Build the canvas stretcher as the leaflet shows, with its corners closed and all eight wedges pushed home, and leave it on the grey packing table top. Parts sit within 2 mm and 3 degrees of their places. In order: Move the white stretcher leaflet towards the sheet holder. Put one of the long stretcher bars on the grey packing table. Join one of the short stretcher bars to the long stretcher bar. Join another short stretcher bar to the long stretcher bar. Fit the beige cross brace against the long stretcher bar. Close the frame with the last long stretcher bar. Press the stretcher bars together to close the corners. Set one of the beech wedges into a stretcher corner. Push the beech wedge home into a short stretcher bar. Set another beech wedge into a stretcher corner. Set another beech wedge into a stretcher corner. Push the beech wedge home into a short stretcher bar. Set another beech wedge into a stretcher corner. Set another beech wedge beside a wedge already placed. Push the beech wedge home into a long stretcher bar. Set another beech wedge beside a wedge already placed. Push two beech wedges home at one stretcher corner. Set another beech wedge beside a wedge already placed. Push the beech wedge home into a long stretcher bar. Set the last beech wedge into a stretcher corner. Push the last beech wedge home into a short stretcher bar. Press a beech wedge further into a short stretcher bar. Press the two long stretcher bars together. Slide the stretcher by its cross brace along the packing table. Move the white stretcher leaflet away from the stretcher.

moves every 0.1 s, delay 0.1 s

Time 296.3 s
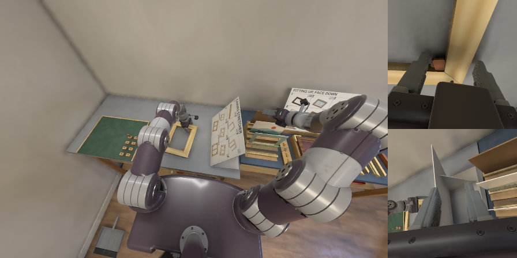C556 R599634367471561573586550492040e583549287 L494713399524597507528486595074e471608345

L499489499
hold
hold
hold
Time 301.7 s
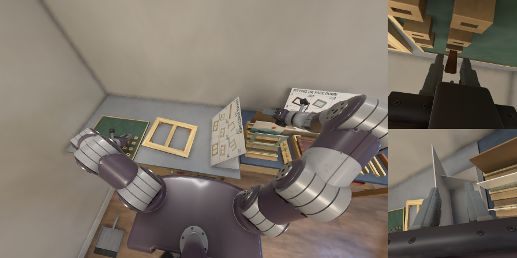C556 R599633368471561573586550492040e583550287 L379705375512561578401500515020e400610309

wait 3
L500493499
L500486499
L500481499
L501478499
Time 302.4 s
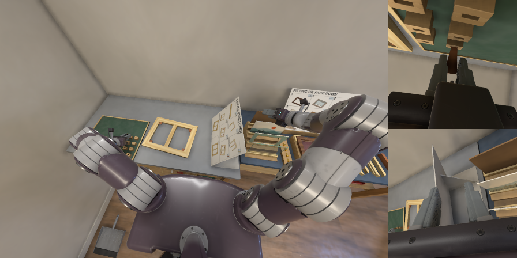C556 R599633368471561573586550492040e583550287 L379701375511561579401500514019e401605309

L501476499
L501477499
L501479499
L501482499
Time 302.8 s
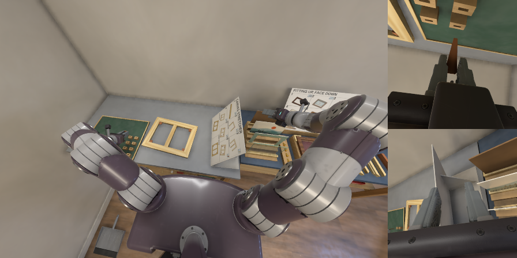C556 R599633368471561573586550492040e583550287 L379692375511561578401500514019e402596308

L500489499
hold
hold
hold
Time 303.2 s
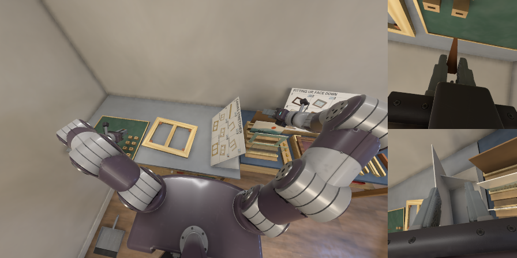C556 R599633368471561573586550492040e583550287 L379688375512561578401500515019e402594308

B500504500
B500516500
B500531500
B500543500
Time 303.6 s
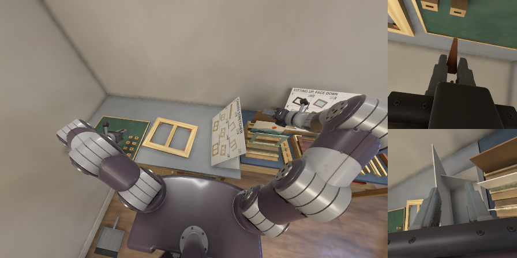C556 R598634368471561574586551492040e578550288 L378687375511561579401499514019e397594308

B500549501
B500549501
B500541500
B500528500
